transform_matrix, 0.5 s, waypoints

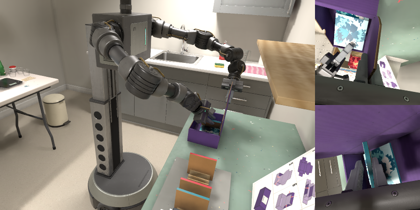R 608 -117 958, 54 53 -66, -2 -77 -64, 19. L 668 0 1029, -3 -71 -71, 100 -4 0, 3. Base. Camera 651 -1079 1491, -30 84 -45, 93 36 5
right matrix: 0.844 -0.025 0.536 0.608 -0.359 -0.768 0.531 -0.117 0.398 -0.641 -0.657 0.958; gripper: 0.019
left matrix: 0.031 0.999 -0.029 0.668 0.707 -0.042 -0.706 0.000 -0.707 0.001 -0.707 1.029; gripper: 0.003
base: 0.000 0.000 0.000

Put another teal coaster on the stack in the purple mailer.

right matrix: 0.844 -0.025 0.535 0.609 -0.359 -0.767 0.531 -0.114 0.397 -0.641 -0.657 0.955; gripper: 0.066
left matrix: 0.029 0.999 -0.032 0.667 0.704 -0.043 -0.709 0.000 -0.710 -0.001 -0.704 1.030; gripper: 0.000
